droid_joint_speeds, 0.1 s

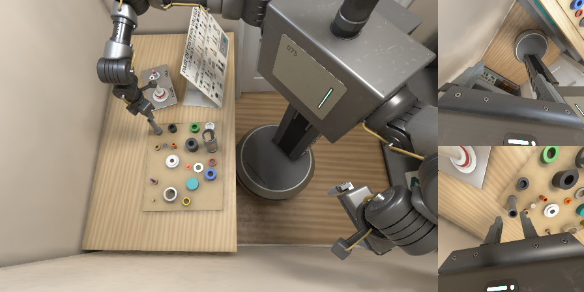R joints 99 47 -117 96 -69 4 -58, 523 -379 183, 0 0 -100, -30 95 0, 37. L joints -10 139 37 140 -57 48 160, 305 318 471, -11 0 -99, -23 -97 3, 110. Torso joints 815. Base. Camera 530 178 1045, -17 -29 -94, -79 62 -5

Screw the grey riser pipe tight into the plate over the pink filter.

[-0.02, -0.03, 0.00, -0.05, 0.01, 0.01, -0.01, 0.66, -0.01, 0.00, -0.01, -0.01, -0.01, -0.01, -0.02, 0.00, 0.000, 0.000, 0.000, 0.00]
